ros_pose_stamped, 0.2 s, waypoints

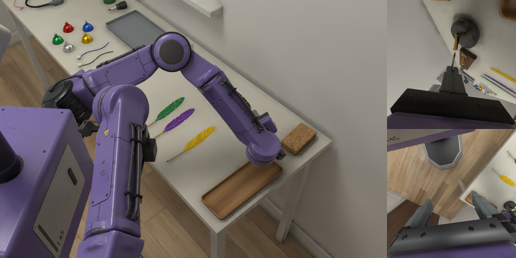R 288 56 303, 0 0 -100, 0 100 0, 94. L 545 428 108, -7 91 -41, -81 -29 -50, 3. Camera 474 -368 965, -10 65 -76, 99 10 -4
right_pose: {position: {x: 0.2880, y: 0.0561, z: 0.3034}, orientation: {x: 0.000, y: -1.000, z: 0.000, w: 0.000}}
right_gripper: {position: 0.0940}
left_pose: {position: {x: 0.5453, y: 0.4285, z: 0.1085}, orientation: {x: -0.753, y: 0.369, z: 0.276, w: 0.470}}
left_gripper: {position: 0.0034}

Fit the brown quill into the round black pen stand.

right_pose: {position: {x: 0.2878, y: 0.0561, z: 0.3035}, orientation: {x: 0.000, y: -1.000, z: 0.000, w: 0.000}}
left_pose: {position: {x: 0.5488, y: 0.4300, z: 0.1021}, orientation: {x: -0.751, y: 0.367, z: 0.276, w: 0.474}}
left_gripper: {position: 0.0001}
